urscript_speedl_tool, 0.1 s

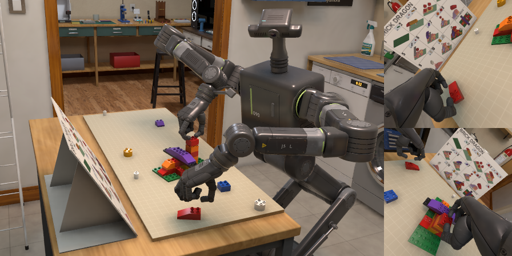R 22 528 1288, 1 100 -2, -78 -1 -63, 7, tips 18 31 106, 18 63 108, 6 44 66, -10 42 58, -22 41 53. L 32 585 975, 0 100 -1, 100 0 -2, 14, tips 17 -26 106, 17 -67 108, 7 -43 74, -10 -40 66, -21 -39 59. Base. Camera 642, 1 35 94, 100 -4 0

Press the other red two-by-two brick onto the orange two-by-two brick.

speedl(in_tool([-0.004, -0.004, 0.002, 0.00, 0.00, 0.00]), a=5) # right
rq_move(255) # right
set_thumb([0.010, 0.009, -0.001]) # right
set_index([0.010, 0.000, 0.000]) # right
set_middle([0.000, 0.000, -0.019]) # right
set_ring([0.000, 0.000, 0.000]) # right
set_little([0.000, 0.000, 0.000]) # right
speedl(in_tool([-0.002, -0.003, 0.002, 0.00, 0.00, 0.00]), a=5) # left
rq_move(217) # left
set_thumb([0.000, 0.000, 0.000]) # left
set_index([0.000, 0.000, 0.000]) # left
set_middle([0.000, 0.000, 0.000]) # left
set_ring([0.000, 0.000, 0.000]) # left
set_little([0.000, 0.000, 0.000]) # left
set_base([0.000, 0.000, 0.00])
